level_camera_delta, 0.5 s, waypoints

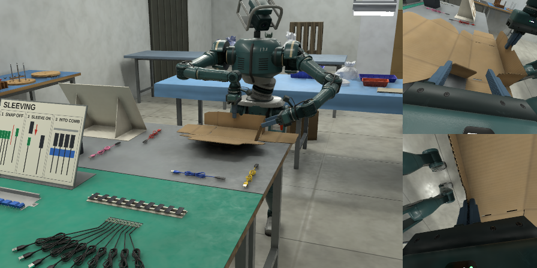R 166 562 2063, 1 100 0, -35 1 -94, 2. L 296 537 1834, -87 38 32, 35 1 94, 80. Base. Camera 1436, -1 31 95, 100 2 0

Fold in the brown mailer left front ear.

R500500500500501501498 L447530500500499502525 B500500500
